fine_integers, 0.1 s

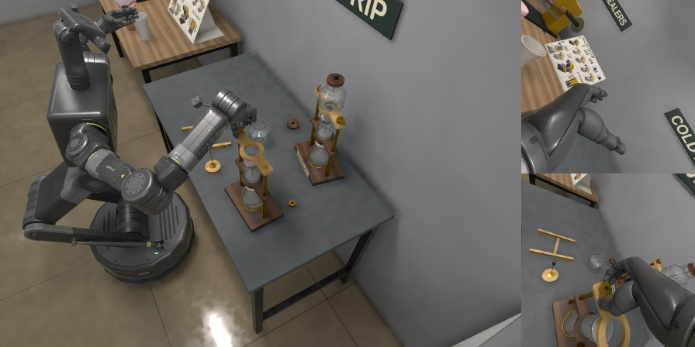R 522 -233 329, 0 0 -100, 46 89 0, 33, tips 15 23 124, 24 71 125, 7 71 125, -10 40 66, -21 39 60. L 199 490 369, 95 -30 11, -31 -95 7, 96, tips 15 12 123, 21 -106 124, 4 -106 125, -13 -107 122, -28 -104 102. Base. Camera 402 -1025 1138, 14 59 -79, 97 -23 0
52238,-23342,32931,-7501,-30506,7,3326,1504,2270,12431,2392,7103,12489,665,7087,12498,-959,4003,6581,-2134,3925,5975,19910,49030,36857,19071,-2274,21166,9600,1500,1197,12309,2111,-10565,12424,394,-10619,12530,-1257,-10690,12154,-2816,-10437,10222,0,0,0

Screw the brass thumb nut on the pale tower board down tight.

52283,-23234,32862,-3046,-31266,10,2797,1504,2770,12431,2392,6703,12489,665,6687,12498,-960,4007,6595,-2134,3960,5931,19929,49080,36830,19045,-2265,21185,9600,1500,1195,12310,2111,-10563,12425,395,-10616,12531,-1257,-10691,12154,-2816,-10436,10223,-11,5,1
